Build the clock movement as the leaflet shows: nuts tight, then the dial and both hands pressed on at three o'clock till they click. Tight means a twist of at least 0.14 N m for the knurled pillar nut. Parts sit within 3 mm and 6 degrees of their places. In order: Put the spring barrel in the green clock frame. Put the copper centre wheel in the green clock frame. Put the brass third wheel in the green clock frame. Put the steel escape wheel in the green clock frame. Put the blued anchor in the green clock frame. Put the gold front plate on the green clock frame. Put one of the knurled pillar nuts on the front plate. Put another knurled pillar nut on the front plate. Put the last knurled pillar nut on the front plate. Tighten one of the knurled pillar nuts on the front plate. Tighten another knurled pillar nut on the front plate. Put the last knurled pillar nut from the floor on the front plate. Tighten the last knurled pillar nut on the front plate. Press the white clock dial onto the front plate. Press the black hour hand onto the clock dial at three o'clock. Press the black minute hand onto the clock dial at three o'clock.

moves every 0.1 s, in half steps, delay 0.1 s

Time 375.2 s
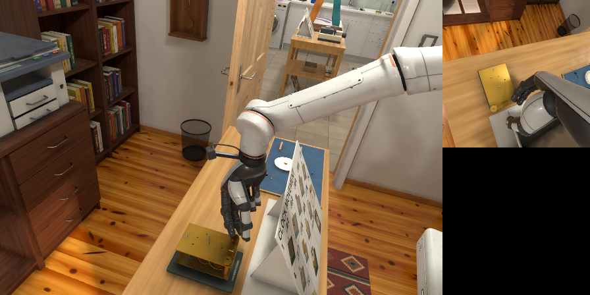C532 R530644385525579444469561573041t521536677i534599678m509598678r486557594l470555585e612523372

R502502506500402503500i500499500
R502504506500402503500
R502504506500402503500
R501504507501404507500
R502504509498406514500
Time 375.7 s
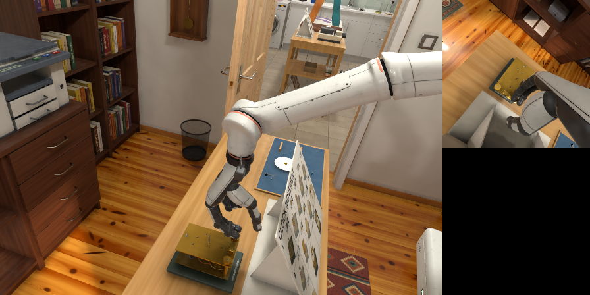C532 R533644389558580488421560515040t521536677i534597678m509598678r486557594l470555585e608526372

R506502511497412518500
R504504512495416517500
R500504513494418512500
R496504511493416508500
R493504511495414504500
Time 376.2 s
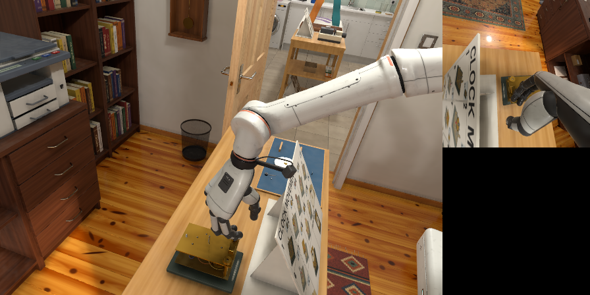C532 R533645393538587530431548447040t521536677i534597678m509598678r486557594l470555585e611523371

R492506509497414500500
R491510507499410498500
R489516506499412498500
R493532508499448498500
R497548510499494498500
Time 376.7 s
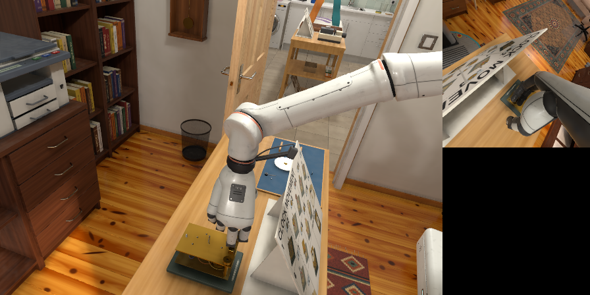C532 R529647395504588547492547412040t521536677i534597678m509598678r486557594l470555585e608526372

R506540511500542497500
R510536513503580498500i500506502
R515534509505594496500i501508502m500506502
R516532508505596496500i502512503m500508504
R518530506506592495500i502515504m500510505
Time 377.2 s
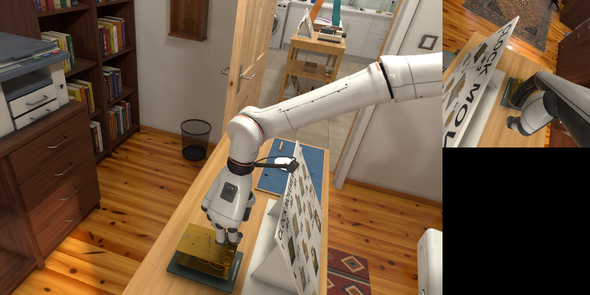C532 R531649393528589535446545429032t521536677i532588675m509591674r486557594l470555585e608527373

R517528502508586491500i503517504m500511506
R515528496509582485500i503518504m500512506
R511530494508584478500i503519504m500512506
R511530494506590475500i504520504m500513506
R511530494501594476500i504521503m500513506
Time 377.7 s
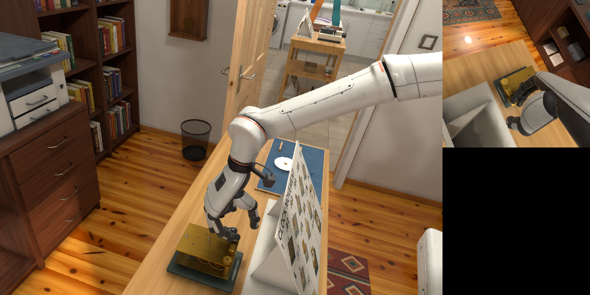C532 R532648390553585504416553490034t521536677i532591677m509593676r486557594l470555585e609526372

R512532493499598483500i504522503m499514506
R513534490500600487500i504522503m499514506
R511534488500600490500i504522503m499515506
R508534488498600491500i504523503m499516506
R508534488495598491500i504523503
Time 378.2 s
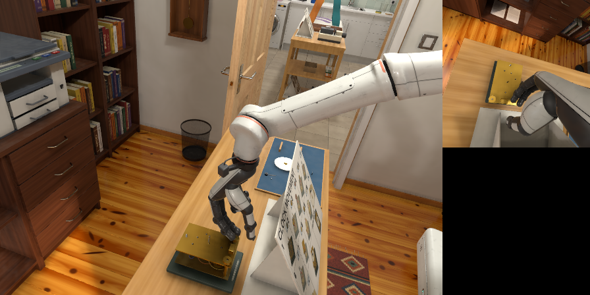C532 R530648387538582456444558560036t521536677i533594677m509594677r486557594l470555585e609525373

R506536488494598492500i504523503m500517507
R504536489488602492500i504523503
R503536490481600492500i504524503
R506534488482566494500i499497500m500518507
R508536484488526494500i498495499m500519506
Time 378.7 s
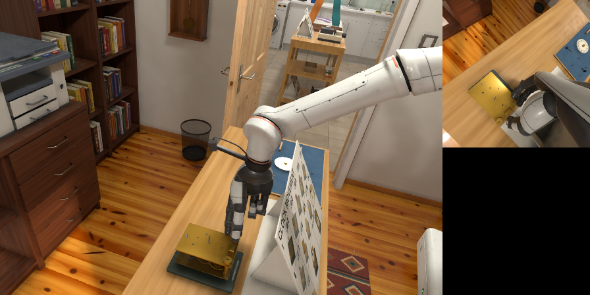C532 R526647387487578439511562577044t521536677i537609680m509594677r486557594l470555585e614522373

Ri498493499
R506534482i498492499m500521507
R506530482i499493499m500523507
R506514482
R506496482m500524507
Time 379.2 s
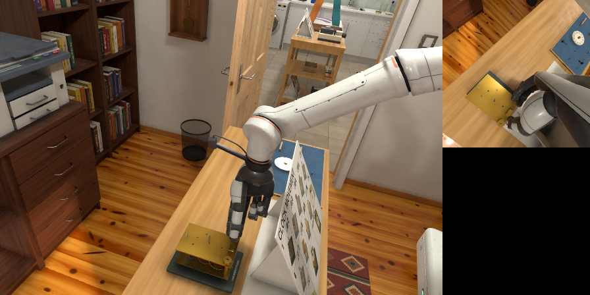C532 R526647387486578439515563576039t521536677i534599679m509594677r486557594l470555585e614522373

R506482485
R505474493
R497472515500508500500m499506501
R489472534506512501500m500489497
R484482557512518503500m500483495
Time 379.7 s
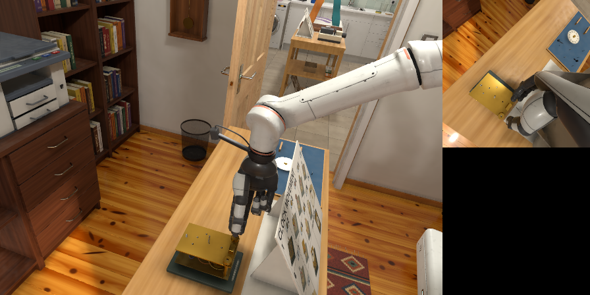C532 R527639386484578439518563575050t521536677i534598678m509616684r486557594l470555585e617519372

R479494573520526502500m500484495
R477502580521530501500
R472510581523530500500
R472514584524530498500
R471516582526532497500
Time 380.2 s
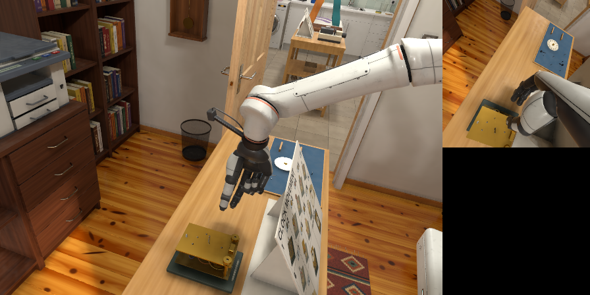C532 R520638408471587460537549579040t521536677i534598678m509598678r486557594l470555585e615521374

R473520578524530498500
R475524571523528497500
R481526553517522496500m500499500
R485526535512514498500
R491518517
